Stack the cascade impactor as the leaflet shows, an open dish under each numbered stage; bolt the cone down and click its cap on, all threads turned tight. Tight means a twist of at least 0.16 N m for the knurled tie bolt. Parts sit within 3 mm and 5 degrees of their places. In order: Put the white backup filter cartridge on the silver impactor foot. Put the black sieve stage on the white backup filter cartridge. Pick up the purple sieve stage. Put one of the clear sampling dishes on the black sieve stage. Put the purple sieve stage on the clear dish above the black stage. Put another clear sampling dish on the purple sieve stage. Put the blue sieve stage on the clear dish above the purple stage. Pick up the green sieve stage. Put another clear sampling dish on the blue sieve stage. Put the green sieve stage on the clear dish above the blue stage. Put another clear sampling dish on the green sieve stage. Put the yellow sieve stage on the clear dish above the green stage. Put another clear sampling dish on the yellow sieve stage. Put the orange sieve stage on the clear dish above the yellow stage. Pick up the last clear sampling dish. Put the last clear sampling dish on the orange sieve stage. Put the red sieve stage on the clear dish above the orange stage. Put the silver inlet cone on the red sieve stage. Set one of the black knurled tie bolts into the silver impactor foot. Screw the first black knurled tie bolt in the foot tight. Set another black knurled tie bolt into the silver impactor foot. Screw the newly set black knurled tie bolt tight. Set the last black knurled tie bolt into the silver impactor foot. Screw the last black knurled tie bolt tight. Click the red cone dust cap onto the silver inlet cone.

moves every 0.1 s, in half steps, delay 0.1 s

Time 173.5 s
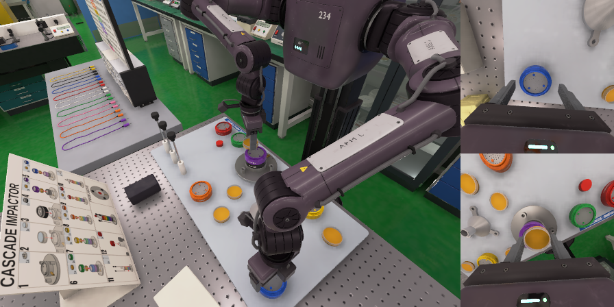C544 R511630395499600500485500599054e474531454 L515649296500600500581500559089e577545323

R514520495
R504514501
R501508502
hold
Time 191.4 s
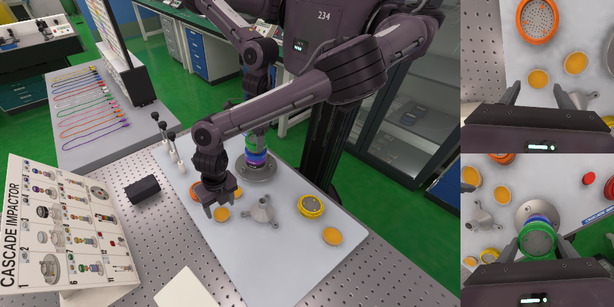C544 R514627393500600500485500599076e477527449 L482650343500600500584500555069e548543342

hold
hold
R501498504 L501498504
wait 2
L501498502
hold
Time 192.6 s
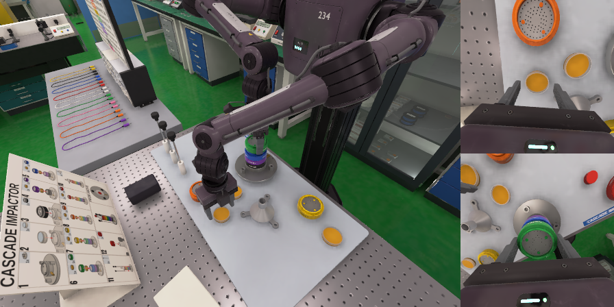C544 R514631394500600500485500599076e477528449 L482654344500600500584500555069e547545343

R501512502 L503518503
R501510502500500500513 L503512503500500500460
R501506502 L501506502500500500460
L501502502500500500460
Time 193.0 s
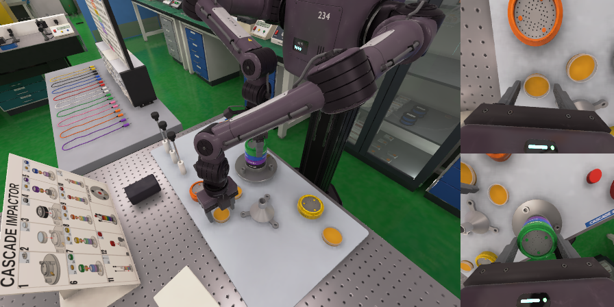C544 R514634394500600500485500599076e477530448 L482658345500600500584500555069e547548343

R501502502
hold
L502498500500500500460
L502498500500500500490
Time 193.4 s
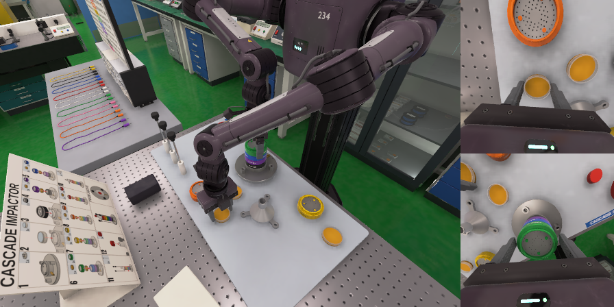C544 R514634394500600500485500599089e477531448 L482658345500600500584500555054e546548344

L503498503500500500490
L503498503500500500490
hold
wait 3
R501474502
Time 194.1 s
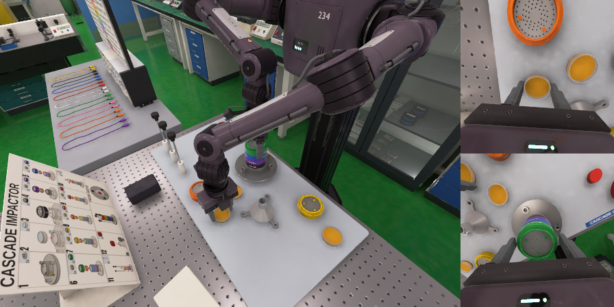C544 R514634394500600501485500599089e477531448 L482658345500600500584500555054e546548343

R500450502
R490436500
R474440498 L501498502
R446476495e495482521
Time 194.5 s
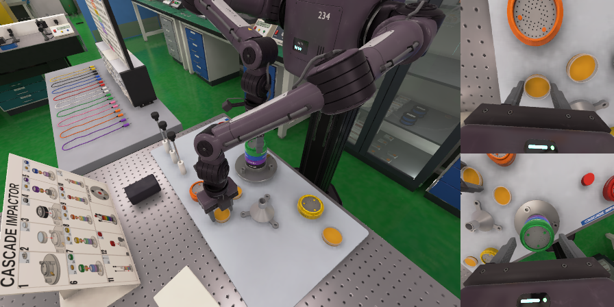C544 R513625393500600500485500599089e477526451 L482658345500600500584500555054e546548343

R421520493 L501494502
R410538499 L503472505
R409538509 L508446510
R412534522 L521428532
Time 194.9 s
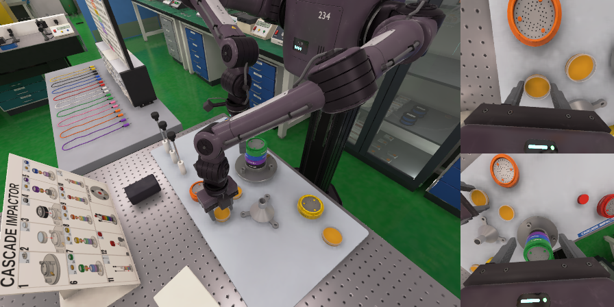C544 R497626392501600501485499599089e475526456 L482656345500600500584500555054e547547343

R416532533 L535420552
R418526542498500501500 L542422566
R424524549e486504540 L546430573
R439520549e490502535 L548438575500502498500
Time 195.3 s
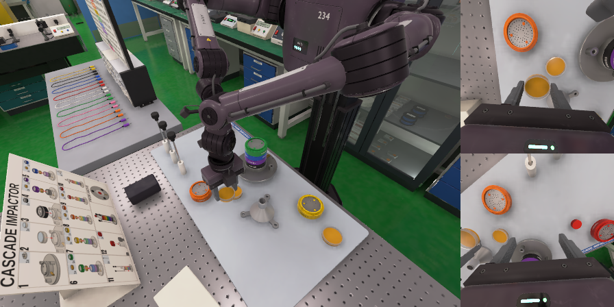C544 R478633398501600500485500599089e470529464 L488640354499600500584501555054e553536338

R453516540 L551444578
R471518526 L554450581
R488520514 L556456584e503476505
R499512504 L555464586e498478508
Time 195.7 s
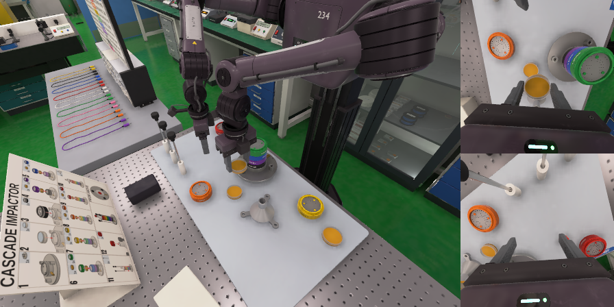C544 R467638407501600500485500599089e468530471 L499627371500600500584501554054e558529336

R502504500 L555470586e490484514
L548478575500502500500e487474521
L540490563e487474521
L527506542e486494515
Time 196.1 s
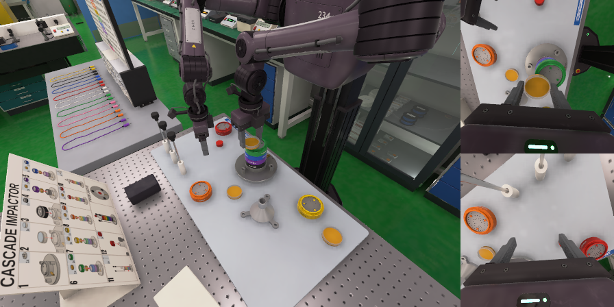C544 R467640407500600500485500599089e468531471 L510621389500600499585501553054e557524339

L514518518502500499500e490510506
L505516505
L502508500
hold
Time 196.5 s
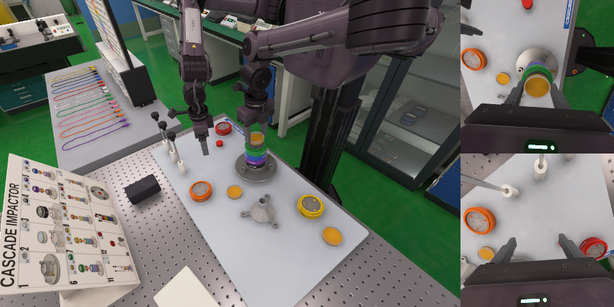C544 R466640407500600500485500599089e468531471 L513623394500600500585500553054e555524341

hold
hold
hold
hold
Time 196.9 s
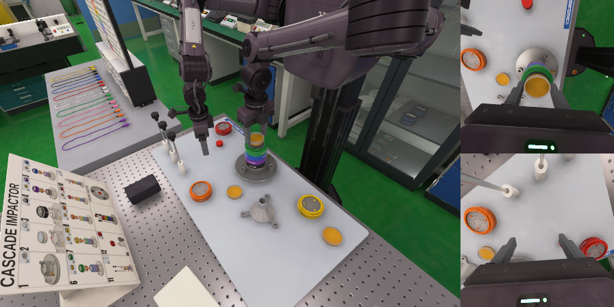C544 R467640407500600500485500599089e468531471 L513623394500600500585500553054e554524341

hold
hold
R502498499 L502500499
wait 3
L504508501
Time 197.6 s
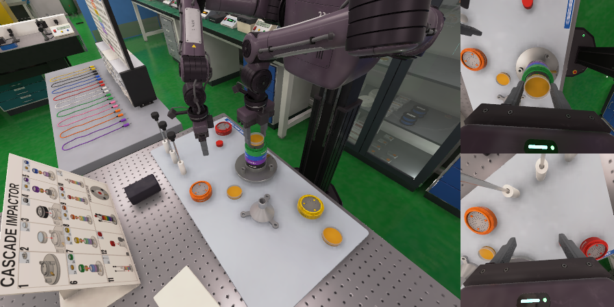C544 R467640407500600500485500599089e468531471 L513624394500600500585500553054e555524340

L504516501
L502516500
L502514500500500500512
L502510500
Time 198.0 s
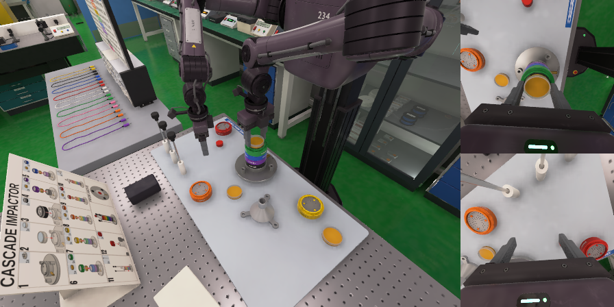C544 R467640407500600500485500599089e468531471 L513627394500600500585500553054e554526340

hold
hold
hold
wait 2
L504472499500500500525
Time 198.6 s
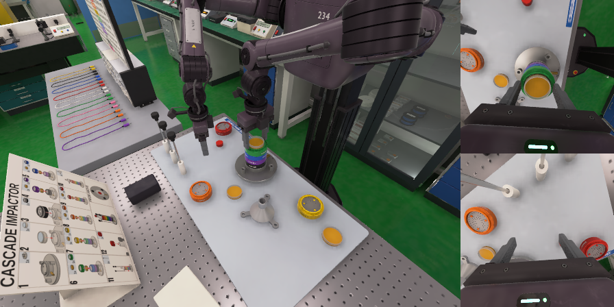C544 R467640407500600500485500599089e468531471 L513628394500600500585499553066e553526341

L510452492
R504498501 L530470468
L551504442
L563528429e566510450
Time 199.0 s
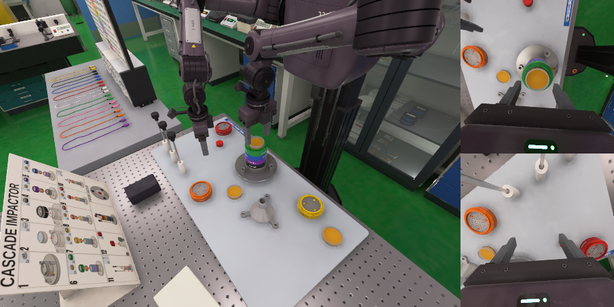C544 R466640407500600500485500599089e468531471 L516622391500600500585500553066e558523337

L563542427e570516451
L563548427e570524457
L563548429
L562546431
